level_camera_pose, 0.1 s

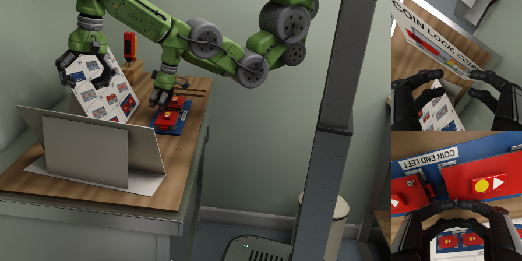R -103 572 1458, -20 98 6, -29 0 -96, 3, tips 18 -9 131, 18 9 131, -18 6 130, -18 -6 129. L -265 356 1026, -13 99 -5, -91 -14 -38, 45, tips 18 31 131, 18 -30 131, -18 -30 131, -18 29 130. Base. Camera 621, 3 41 91, 100 -6 0
R474643615480598506471500404003t500500500i500500500m500500500r500500500 L434589507487599495409486462045t500500500i500500500m500500500r500500500 B500500500

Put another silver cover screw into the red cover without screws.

R474643615480598506471500404000t500504497i500493496m500496498r500503498 L434589506487599495409486462045t500499500m500501499
